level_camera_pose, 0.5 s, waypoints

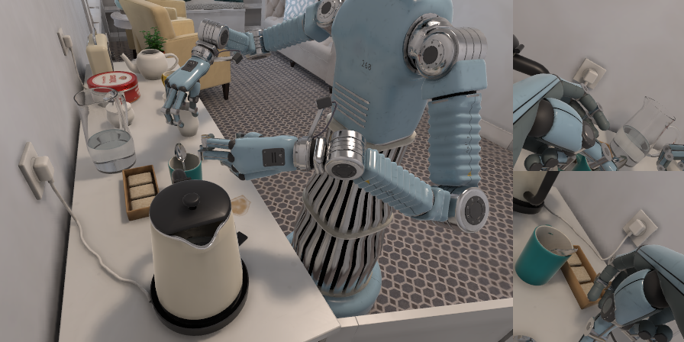R -181 392 756, 0 100 2, -52 1 -86, 52, tips 16 53 128, 26 122 127, 6 122 127, -9 63 72, -21 61 63. L -49 329 539, -37 30 88, 92 0 39, 47, tips 16 -58 127, 26 -121 128, 6 -121 127, -9 -63 71, -21 -61 63. Camera 902, 2 60 80, 100 -4 0
R455598439500600502448501414052t500500500i500500500m500500500r500500500l500500500 L488582385463530588592500539047t500500500i500500500m500500500r500500500l500500500

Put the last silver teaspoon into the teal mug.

R463615437500600501483501402046t500504500i500499500m500499500l501500500 L515584375464530588593500538047t500501500i500499500l501500500
